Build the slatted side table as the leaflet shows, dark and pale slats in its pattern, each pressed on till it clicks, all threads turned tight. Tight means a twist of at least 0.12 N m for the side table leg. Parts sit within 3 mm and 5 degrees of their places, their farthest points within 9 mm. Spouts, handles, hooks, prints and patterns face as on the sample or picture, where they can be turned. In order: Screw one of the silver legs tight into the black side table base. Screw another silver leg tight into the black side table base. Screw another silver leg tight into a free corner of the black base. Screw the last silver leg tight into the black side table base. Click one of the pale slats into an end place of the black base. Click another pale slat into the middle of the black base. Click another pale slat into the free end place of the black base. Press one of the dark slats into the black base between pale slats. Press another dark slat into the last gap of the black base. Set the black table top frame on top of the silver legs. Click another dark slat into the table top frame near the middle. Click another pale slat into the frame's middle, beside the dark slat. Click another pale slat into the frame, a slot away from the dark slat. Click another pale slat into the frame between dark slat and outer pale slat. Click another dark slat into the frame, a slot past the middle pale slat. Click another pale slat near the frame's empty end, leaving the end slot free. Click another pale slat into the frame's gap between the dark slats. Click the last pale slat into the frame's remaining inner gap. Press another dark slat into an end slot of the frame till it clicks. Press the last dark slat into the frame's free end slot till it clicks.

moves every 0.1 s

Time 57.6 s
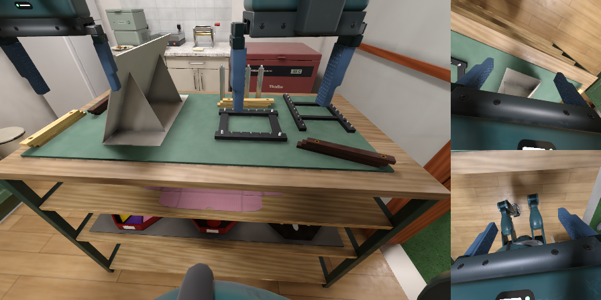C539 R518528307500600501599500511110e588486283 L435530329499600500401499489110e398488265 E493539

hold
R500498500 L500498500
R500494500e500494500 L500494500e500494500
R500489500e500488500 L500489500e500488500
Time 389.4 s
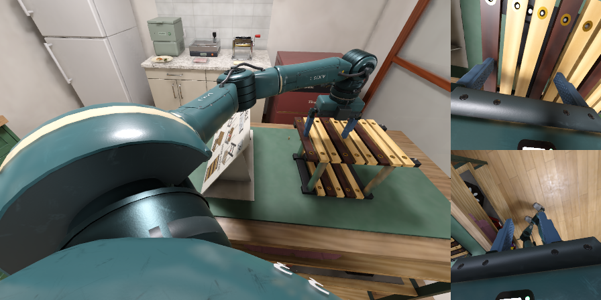C542 R626565194500600500474501403045e588522131 L580592364501600501599499489109e507545350 E557543

L496487503499500497460
L480472510499500496460
L462463517500500497460
L449468522500499499460
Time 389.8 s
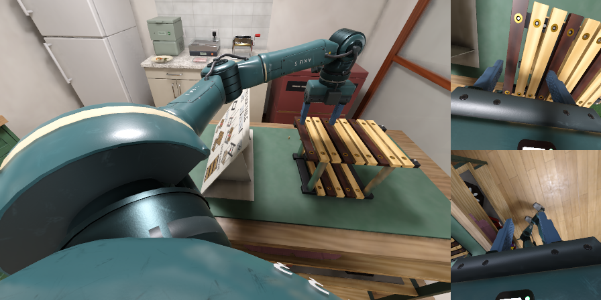C543 R626564194500600500474500403045e587522130 L569580369504600501599497489074e498542353 E557543

L445475524500499500467
L444479525
L443478525
L442479525
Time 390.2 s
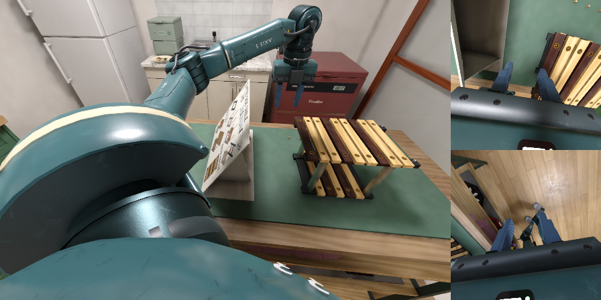C543 R626564194500600500474500403045e587522130 L545571379504600501599497490046e478539358 E557543

L443482525500500501500
L441489526
L441496526
L440503527499499501500
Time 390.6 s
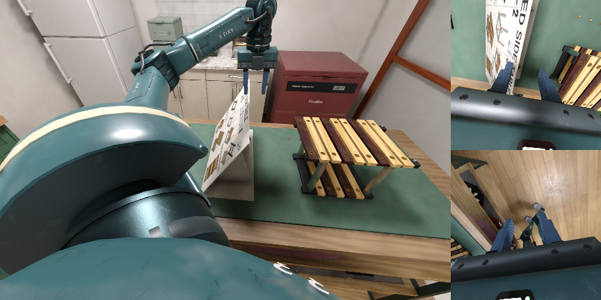C543 R626564194500600500474500403045e587522130 L520567391503600501599497490046e460538357 E557543

L442511526499499502500
L447524524
L451535522
L454542520
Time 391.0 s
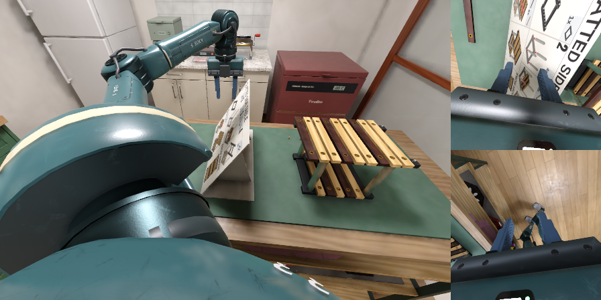C543 R626564194500600500474500403045e587522130 L498578401501600499600499491046e445539353 E557543

L456545520
L457546519501500501500
L457546519
L457546519
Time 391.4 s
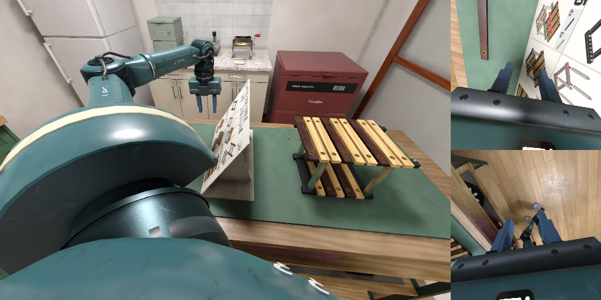C543 R626564194500600500474500403045e587522130 L479597409500600500600500490046e436539349 E557543

L457546519500499500500
L458546519500499501500
L457546520
L458546519
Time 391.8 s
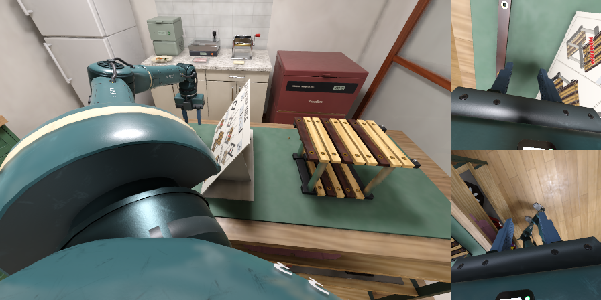C543 R626564194500600500474500403045e587522130 L461616417499600499600501491046e436541349 E557543

L459544518
L468536515501500501500
L477526511
L488514505
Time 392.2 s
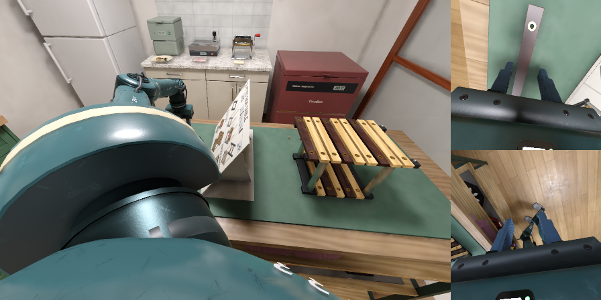C543 R626564194500600500474500403045e587522130 L449629422498600499600502491046e445549352 E557543

L496505502
hold
hold
hold
hold
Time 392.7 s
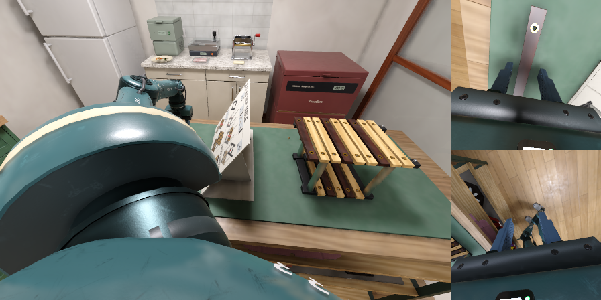C543 R626564194500600500474500403045e587522130 L448631423498600500600502491046e446550352 E557543

L500507499500499500488
L500515498
L500518499
L500515500
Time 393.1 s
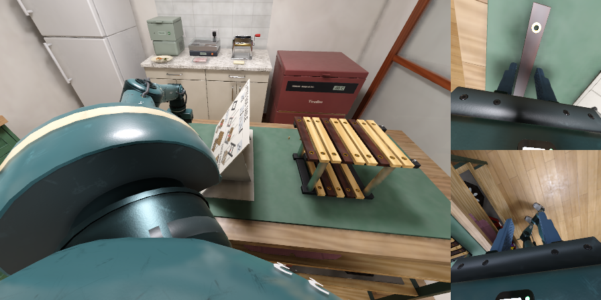C543 R626564194500600500474500403045e587522130 L448635422498600500600502492034e448553353 E557543

L500508500
hold
hold
L500500500
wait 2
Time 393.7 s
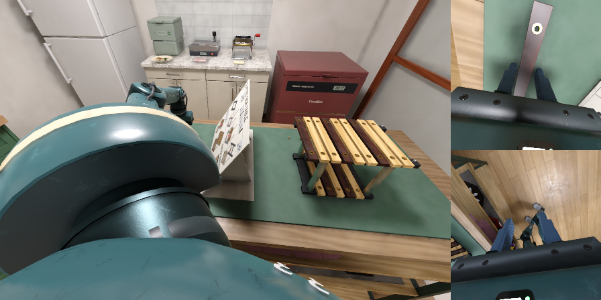C543 R626564194500600500474500403045e587522130 L448638422498600500600502492034e450555353 E557543

hold
L501500500
hold
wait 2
L500500500500500500466
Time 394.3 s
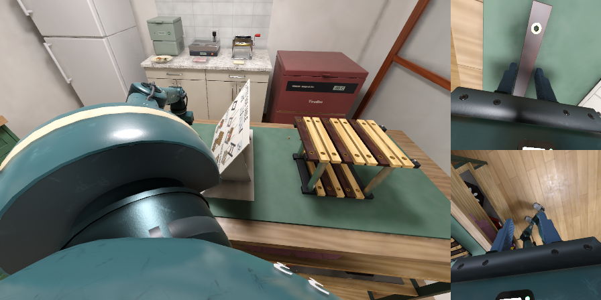C543 R626564194500600500474500403045e587522130 L448638422498600500600502492033e450555353 E557543

hold
hold
hold
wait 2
L503485498
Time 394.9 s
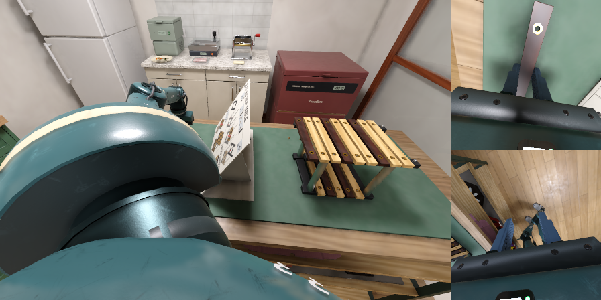C543 R626564194500600500474500403045e587522130 L448638422498600500600502492023e450555353 E557543

L507470495
L515462488
L525461481
L533459476
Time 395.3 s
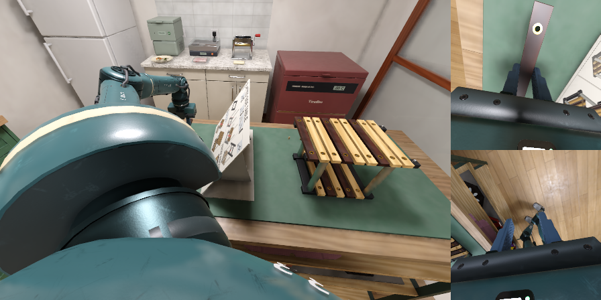C543 R626564194500600500474500403045e587522130 L455623418498600500600502492023e438543349 E557543

L538458474
L541456473499501499500
L542456473
L543456474
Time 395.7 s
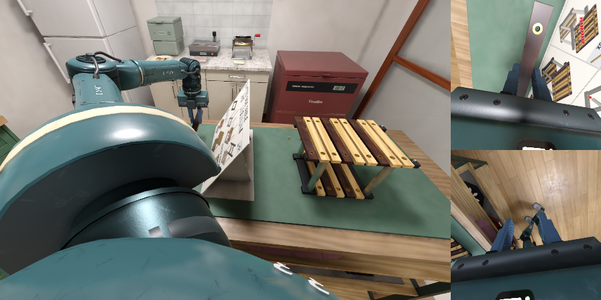C543 R626564194500600500474500403045e587522130 L471605407499600501600501492023e430537345 E557543

L543456475
L544456476
L543456476
L544456478499501500500
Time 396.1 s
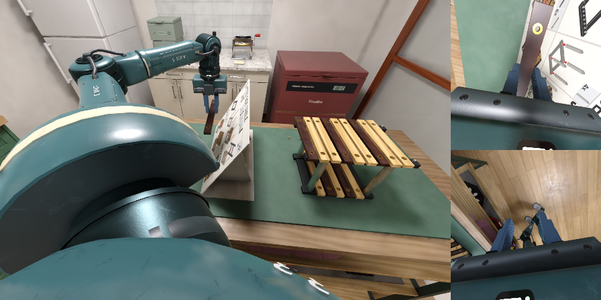C543 R626564194500600500474500403045e587522130 L489586397499600501600501492023e433538347 E557543

L544456479
L545457480
L544459481
L548469480e542500515
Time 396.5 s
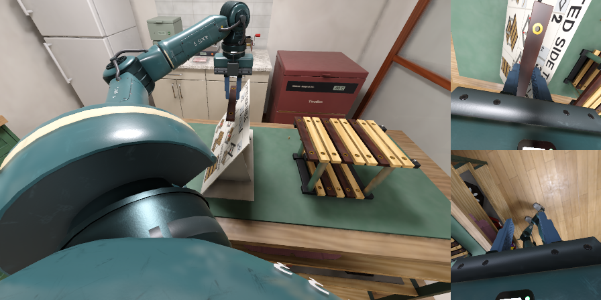C543 R626564194500600500474500403045e587522130 L508568388499600500600501491023e447540354 E557543

L553483479e544498513
L557499479500501500500e543496510
Re500501500 L560509480e542492506
L561515482e546493504
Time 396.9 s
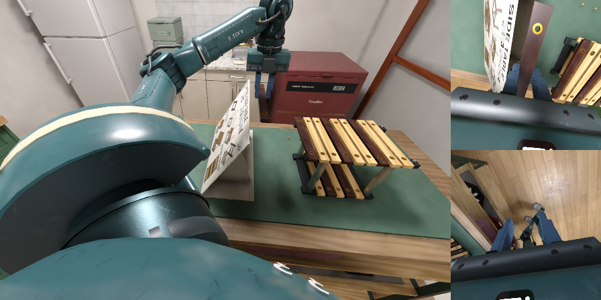C543 R626565194500600500474500403045e587522130 L531566379499600500600501491023e466539357 E557543

L561518484e549499501
L561520485
L561521486
L562521488
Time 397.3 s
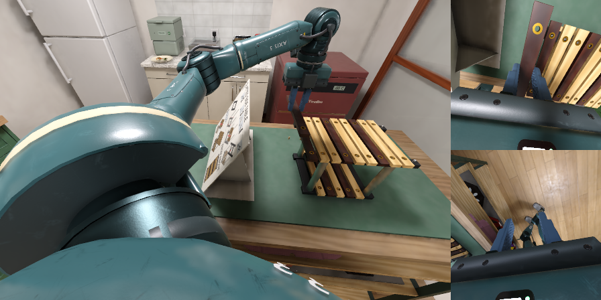C543 R626564194500600500474500403045e587522130 L557574372499600500600501491023e487539356 E557543

L561521490500501500500
L554518492
L541514494
L525509497501500499500
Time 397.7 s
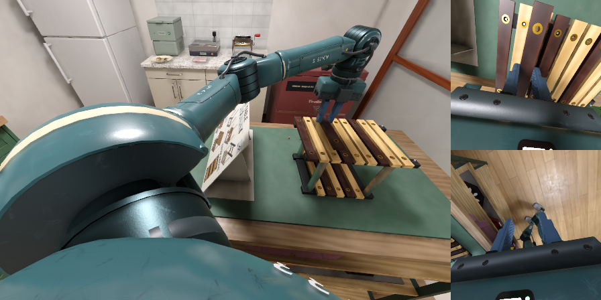C543 R626565194500600500474500403045e587522130 L579582368498600500599502490023e509539348 E557543

hold
L501501501
hold
hold
